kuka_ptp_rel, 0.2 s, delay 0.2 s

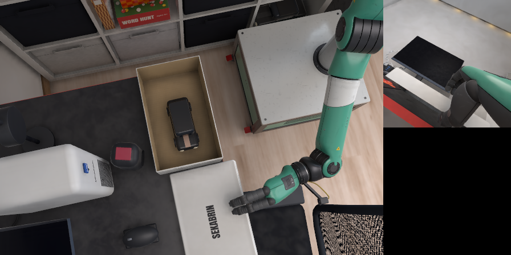R joints -72 21 38 -110 -70 126, 483 523 804, 85 15 -51, 51 8 86, 62, tips 21 16 153, 30 98 155, 6 97 155. Camera 619 475 1840, -4 -19 -98, -98 21 0

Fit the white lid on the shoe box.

PTP_REL {A1 -0.25, A2 1.73, A3 -1.78, A4 0.79, A5 -2.73, A6 -0.40}
GRIP(47.8)
SET_thumb({thumb_x 0.1, thumb_y 2.2, thumb_z 0.0})
SET_index({index_x 0.0, index_y -4.1, index_z 0.0})
SET_middle({middle_x -1.0, middle_y -3.3, middle_z 0.0})
